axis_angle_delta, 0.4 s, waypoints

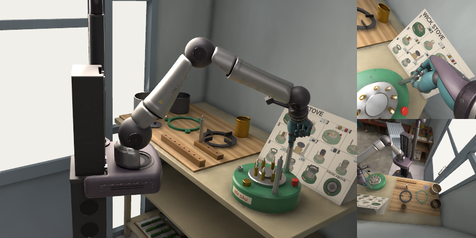R 639 -46 195, -1 0 -100, 70 71 0, 5, tips 14 32 124, 16 59 125, 6 44 72, -10 40 64, -21 39 58. Base. Camera -98 -1204 776, 23 90 -37, 97 -22 6

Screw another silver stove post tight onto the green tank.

position: -0.1 -0.1 -0.1; rotation: -0.01 0.00 -1.00 53.1; gripper: 0.0; thumb: 0.3 1.6 -0.5; index: 0.3 -1.6 -0.6; middle: 0.0 0.0 -0.4; ring: 0.0 0.0 -0.5; little: 0.1 0.0 -0.3
base: 0.0 0.0 0.0
